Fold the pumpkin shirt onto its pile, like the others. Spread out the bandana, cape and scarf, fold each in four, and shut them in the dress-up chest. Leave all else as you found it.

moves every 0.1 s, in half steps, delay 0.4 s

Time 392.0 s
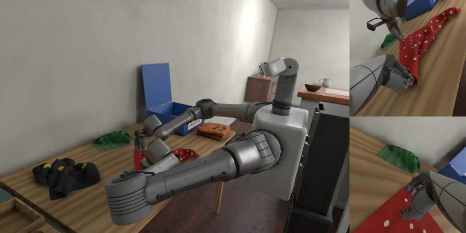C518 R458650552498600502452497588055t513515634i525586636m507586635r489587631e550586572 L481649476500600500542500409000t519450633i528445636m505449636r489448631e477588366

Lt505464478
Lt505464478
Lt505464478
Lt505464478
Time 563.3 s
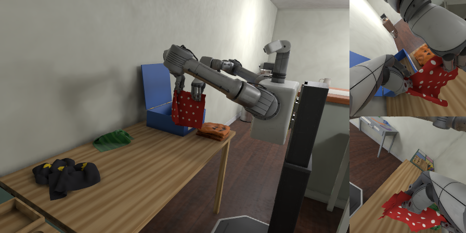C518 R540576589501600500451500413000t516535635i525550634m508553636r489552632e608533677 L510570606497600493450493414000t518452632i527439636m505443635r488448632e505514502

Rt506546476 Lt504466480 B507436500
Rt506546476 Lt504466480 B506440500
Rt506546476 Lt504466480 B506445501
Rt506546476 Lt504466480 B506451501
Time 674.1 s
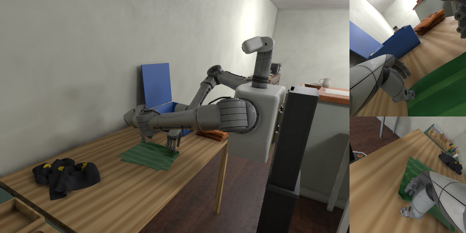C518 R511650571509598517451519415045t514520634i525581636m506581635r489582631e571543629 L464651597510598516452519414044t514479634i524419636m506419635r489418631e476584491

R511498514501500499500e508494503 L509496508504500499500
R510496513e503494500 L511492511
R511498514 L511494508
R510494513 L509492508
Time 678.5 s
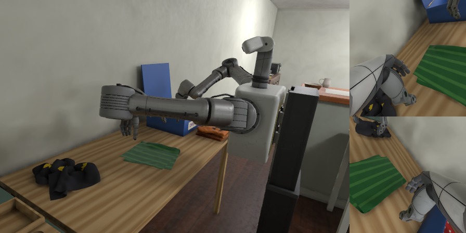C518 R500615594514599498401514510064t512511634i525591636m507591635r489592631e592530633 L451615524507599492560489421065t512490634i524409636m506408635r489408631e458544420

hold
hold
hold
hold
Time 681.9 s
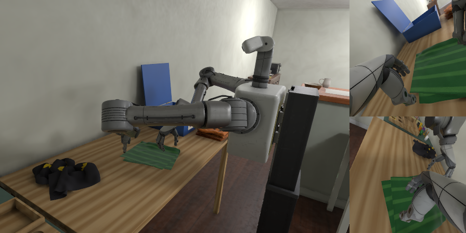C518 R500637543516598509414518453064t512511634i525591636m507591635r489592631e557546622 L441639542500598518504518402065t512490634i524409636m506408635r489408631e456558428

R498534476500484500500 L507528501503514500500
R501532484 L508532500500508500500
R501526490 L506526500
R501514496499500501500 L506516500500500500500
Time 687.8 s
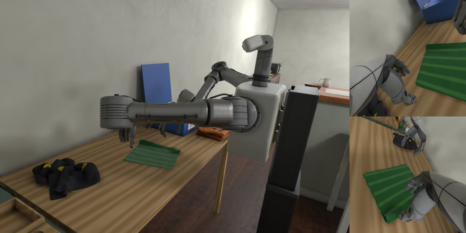C518 R501626568514599502404514477065t512510634i525592636m507591635r489592631e577537631 L447626528503600498555497416065t512490634i524409636m506408635r489408631e457553420

R483494537503522500500 L518494493496474496500
R482494535500522500500e496492499 L518494493496474496500
R482496535500522500500 L521496493497474497500
R482496533501520501500 L521496496497474497500
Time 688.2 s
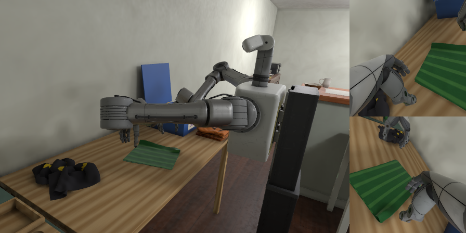C518 R498625576514599500401514492065t512510634i525592636m507591635r489592631e579537631 L451625526506600496570493429065t512490634i524409636m506408635r489408631e457553422

R483498528501518501500 L520498497497476497500
R485498524500516500500 L517498497497482497500
R489498517500512500500 L516498499497486497500
R493496510501508501500 L510498499497490500500
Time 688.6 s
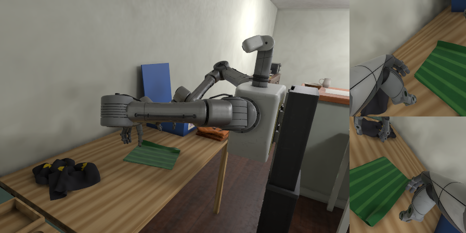C518 R494624584514599498401515508065t512510634i525592636m507591635r489592631e579536631 L455624524510599495582489444065t512490634i524409636m506408635r489408631e456553425

hold
hold
hold
hold
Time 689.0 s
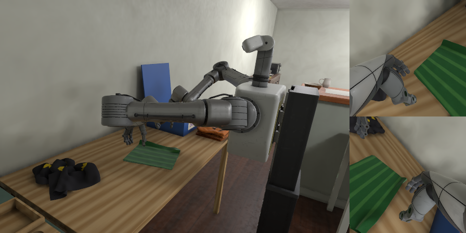C518 R491624589514599496403515520065t512510634i525592636m507591635r489592631e579536631 L458624524512599495589487456065t512490634i524409636m506408635r489408631e456553429

hold
R501498496
hold
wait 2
R499504493 L508504503
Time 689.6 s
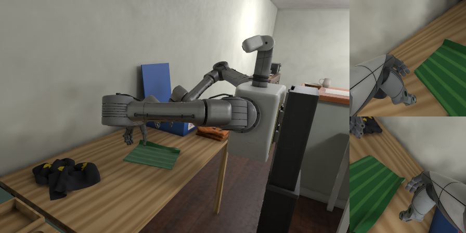C518 R490624590514599496403514521065t512510634i525592636m507591635r489592631e579536631 L459624524512599495590487458065t512490634i524409636m506408635r489408631e456553430

R494512486501498501500 L517512508501498501500
R491520480501498504500 L526520511503496503500
R489526477501496507500 L528526514503496506500
R491532475501496507500 L533530515503496506500
R490536473501496507500 L534534517503498506500e502530535
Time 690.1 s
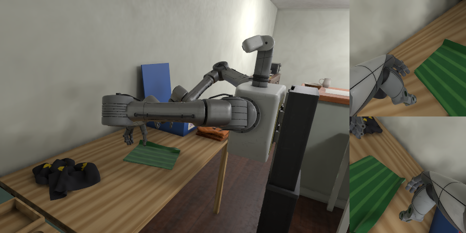C518 R490624589513599496403514521065t512510634i525592636m507591635r489592631e578537631 L459624524512599495590487458065t512490634i524409636m506408635r489408631e456554430

R490540476501496507500 L531538517503498506500
R493542479503496508500 L528540514503496506500
R494544480503496508500 L526544511501496507500
R496544482500496508500e489544494 L523544511503496508500e503528520
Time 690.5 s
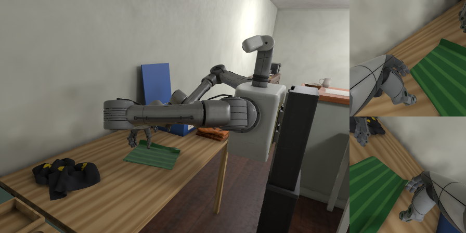C518 R487630585510599498402510519065t512510634i525592636m507591635r489592631e574543630 L464630528509600497591490461065t512490634i524409636m506408635r489408631e456560435

R496546484500496508500 L520546508504496507500e509542523
R499546487501496507500 L518546507503498506500
R501546490501498504500 L511546503501498504500
R500538494 L506538503
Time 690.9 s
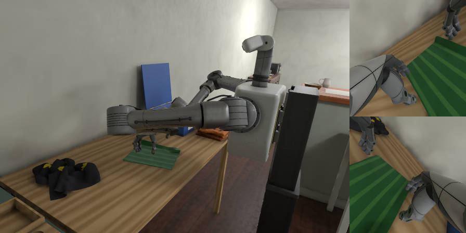C518 R485639580505600500401505516065t512510634i525592636m507591635r489592631e571553630 L470639531505600498593495463065t512490634i524409636m506408635r489408631e457568442

R503532497500500503500 L503532500
R501522499 L501524499
R503512497 L501512499
R501502499
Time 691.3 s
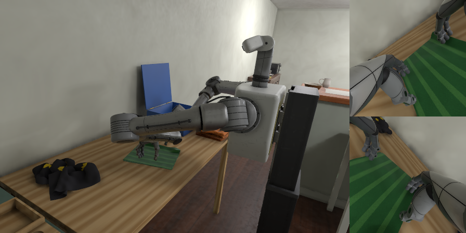C518 R484648578501600500401501514065t512510634i525592636m507591635r489592631e570562629 L473648533501600500593500465065t512490634i524409636m506408635r489408631e458576446

Lt500498500i500501500m500501500r500503500
L500502497t500493500i500504500m500502500r500506500
Lt500489499i500506500m500503500
Lt500491499r500502500
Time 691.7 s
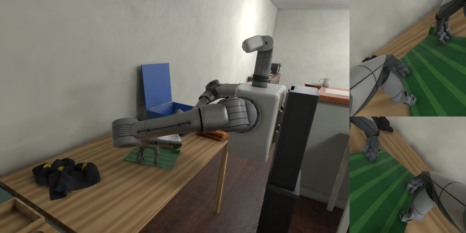C518 R484654578499600500401499514065t512510634i525592636m506591635r489592631e571567628 L473654533500600500594500465065t512490634i524409636m506408635r489408631e460580446

R501502499 Lt499498500i500501500m500500501r500498500
L501504499t498507500i500495500m500496500r500494500
L501504499500500500500t498510500i500493500m500495500r500492500
Lt498510500i500493500m500494501
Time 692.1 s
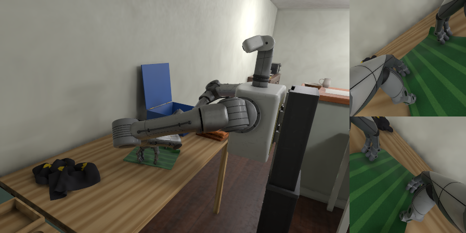C518 R484654578499600500401499514065t512510634i525592636m506592635r489592631e571567628 L473654533500600500594500465059t513486634i525411636m506410635r489413631e460580446

Rt500499500m500500501 Lt499509500i500495500
Ri499500500 Lm500496501
Lt499505499i501498499
hold
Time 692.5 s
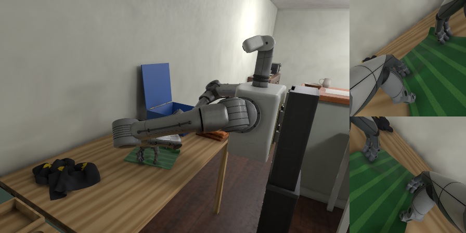C518 R484654578499600500401499514065t512511634i525592636m506592635r489592631e571567628 L473654533500600501594500465062t512487634i524409636m506408635r489408631e460580446

Rt500502500i500498500m500498500r500498500 Lt500501500i501500500m500501501r500502500
Rt501505500i500495500m500495500r500495500 Lt501496500i500505500m500505500r500505500
Rr500495500 Lt501495500i499507500r500505500
Rt501505500i500495500m500495500r500495500 Lt501495500m500505500r500505500
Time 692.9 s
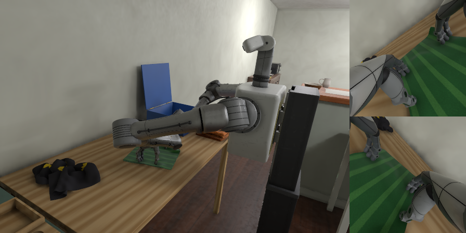C518 R484654578499600501401499514065t512510634i524592635m506591635r489592631e571567628 L473654533500600501594501465071t512493634i525405635m506407635r489405631e460580446

Rt501505500i500495500m500495500r500495500 Lt501494500i500506500m500505500r500505500
Ri500495500m500495500r500495500 Li500506501r500505500
Rt501504500i500495500m500495500r500495500 Lt501495501m500504501r500505500
Rt501504500i500495500m500495500r500495500 Lt501495500i500505500m500504500r500505500
Rt501504500i500495500m500495500r500495500 Li500505499m500504500r500505500
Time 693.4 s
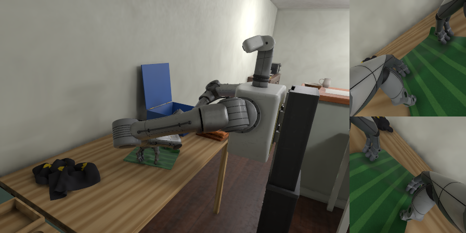C518 R484654578499600500401499514057t513514634i524587636m506588635r489586631e571567628 L473654533499600501594501465063t512490633i525410635m506411635r489410631e460580446

Rt501504500i500495500m500495500r500495500 Lt501495500i500505500m500505500r500505500
Rt501504500i500494500m500495500r500495500 Li500505500r500505500
Rt501504500i500494500m500495500r500495500 Lt501495500m500504500r500505500
Rt501504500i500494500m500495500r500495500 Lt501495500i500505500m500504500r500505500
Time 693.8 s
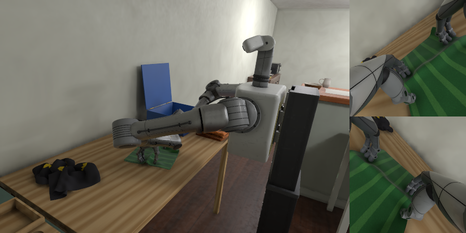C518 R484654578499600500401499514048t513518634i525581636m506582635r489580631e571567628 L473654533499600501594501465055t513486634i525415636m506415635r489417631e460580446

Rt501504500i500494499m500496500r500495500 Li500505500m500504500r500505500
Rt501504500i500494499m500495500r500495500 Lt501495500i500505500m500504500r500505500
Rt501505500i500494500m500496500r500495500 Li500506500m500504500r500505500
Rm500496500r500495500 Lt501495500i500506500m500504500r500505500
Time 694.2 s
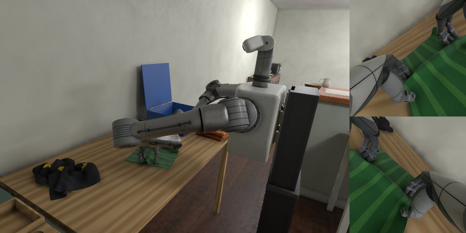C518 R484654578499600500401499514039t514521634i525576636m506576635r489574631e571567628 L473654533500600501594501465046t513482634i525419635m506420635r489423631e460580446

R500502500t501505500i500496500m500496500r500495500 Lt501495500i500506500m500504500r500505500
Rt501505500i500494500m500496500r500495500 Lt501495500i499506499m500504500r500505500
Rt501505500i500494500m500495500r500495500 Lt501495500i499506499m500504500r500505500
Rt501506500i500494500m500495500r500495500 Lt501495500i500506500m500504500r500505500
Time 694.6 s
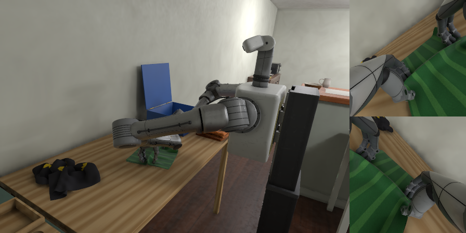C518 R484654578499600500401499514029t514524634i525569635m506570635r489567631e571567628 L473654533500600501594500465038t514478634i525424636m506425635r489429631e460580446

Rt501506500i500493499m500495500r500495500 Lt501495500m500504500r500505500
Rt501506500i500493499m500495500r500495500 Lt501494500i500504500m500504500r500505500
Rt501507500i500493500m500495500r500495500 Lt501494500i500506500m500504501r500505500
Rt501508500i499494500m500495500r500495500 Lt501493500i500506500m500504501r500505500
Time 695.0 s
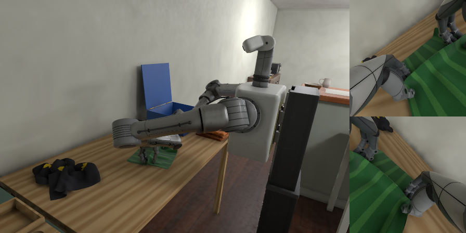C518 R484654578499600500401499514020t515529634i525564636m506566635r489561631e571567628 L473654533500600501594500465028t514475634i525430635m506430635r489436631e460580446

Rt501503500i499493499m500495500 L500504497t501493500i500506500m500505500r500506500
Rt500502499m500494499 Lt501493500i500507500m500506500r500506500
Rm500493499 Lt501492500i499507500m500506500
Rt501507499i499499500m500498499 Lt501496499i499508498m500506499
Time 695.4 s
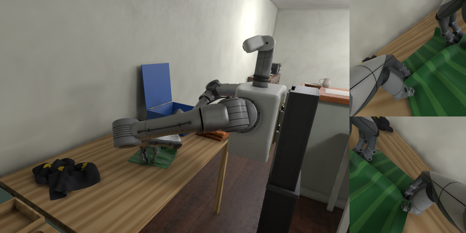C518 R484653578500600500401500514011t515532635i526558636m506560636r489555632e571567628 L473654533500600501594500465020t515471635i525435636m506435635r489442632e460580446

Rt503525493i497491496m500495497 Li499507498m500506499
Rt505539484i495482491m499492494 Lm500506499
Rt507546476i494476487m499487492 Lm500506500
Rt506543477 Lt501494499i499502499m500501499
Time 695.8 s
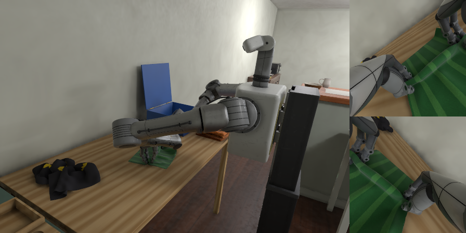C518 R484653578500600500401499514007t515531635i525553635m506555636r489552632e571567628 L473653533500600501594500465010t516467636i526442637m506440636r489448632e460580446

Rt506542478i494477488m498487493 Lt503477493i497511496m499505497
Rt506543477i493476487 Lt505462484i495519491m499509494
Rt506543477m498486493 Lt506456477i493525487m499513492
Rt506543477 Lt506457478m499513493
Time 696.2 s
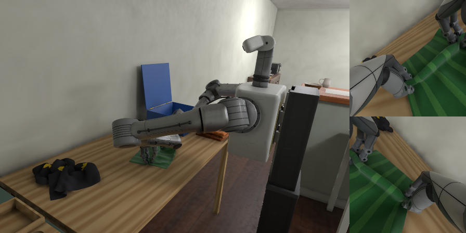C518 R484653578499600500401499514000t516538634i525553635m507556635r489552632e571567628 L473653533500600501594500465006t516467635i525446636m507445636r489449632e460580446

Rt506543477 Lt506458478
Rt506543477 Lt506457478
Rt506543477 Lt506457478m501513493
Rt506543477 Lt506457478
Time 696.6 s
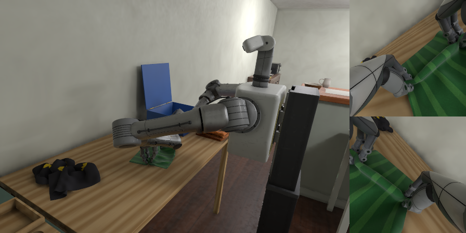C518 R484653578499600500401499514000t516538634i525553635m503556635r489552632e571567628 L473653533500600501594500465000t516463634i525446636m507445635r489449632e460580446

Rt506543477 Lt506457477i492526486
Rt506543477 Lt506457477m497514493
R503506500t506543477 Lt506457477
Rt506543477 Lt506456477
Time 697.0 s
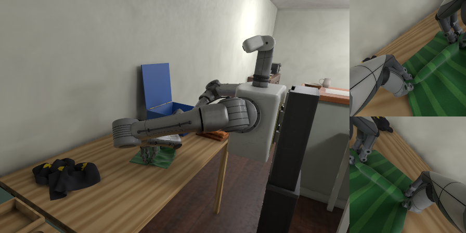C518 R484653578499600500401499514000t517538634i525553635m505556636r489552632e571567628 L473653533500600501594500465000t516462634i525446636m505446635r489449632e460580446

Rt506543477 Lt506456477
Rt506543477 Lt506456477
Rt506543477 Lt506456477m496514493
Rt506543477 Lt506456477
Rt506543477 Lt506456477
Rt506543477 Lt506456477
Rt506543477 Lt506456477
